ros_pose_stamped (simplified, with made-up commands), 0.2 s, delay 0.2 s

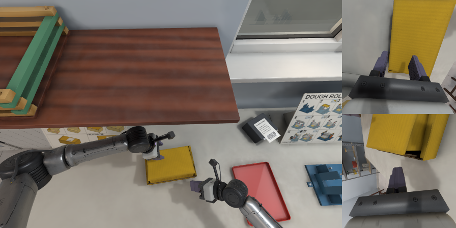R 258 -97 106, 16 77 -62, 35 -63 -69, 0. L 397 55 144, 0 -37 -93, -99 -11 5, 52. Base. Head 0 63. Camera 223 0 846, 45 0 -89, 0 -100 0
right_pose: {position: {x: 0.2579, y: -0.0967, z: 0.1057}, orientation: {x: -0.891, y: -0.128, z: -0.149, w: 0.408}}
right_gripper: {position: 0.0000}
left_pose: {position: {x: 0.3966, y: 0.0545, z: 0.1444}, orientation: {x: 0.735, y: -0.651, z: 0.123, w: 0.142}}
left_gripper: {position: 0.0515}
base: {forward: 0.0000, left: 0.0000, turn_left: 0.000}
head: {pan: 0.001, tilt: 1.099}

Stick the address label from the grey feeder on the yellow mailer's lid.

right_pose: {position: {x: 0.2573, y: -0.1518, z: 0.1224}, orientation: {x: -0.911, y: -0.129, z: -0.182, w: 0.346}}
right_gripper: {position: 0.0004}
left_pose: {position: {x: 0.3459, y: 0.0732, z: 0.1503}, orientation: {x: 0.721, y: -0.644, z: 0.200, w: 0.159}}
left_gripper: {position: 0.0800}
base: {forward: 0.0000, left: 0.0001, turn_left: 0.000}
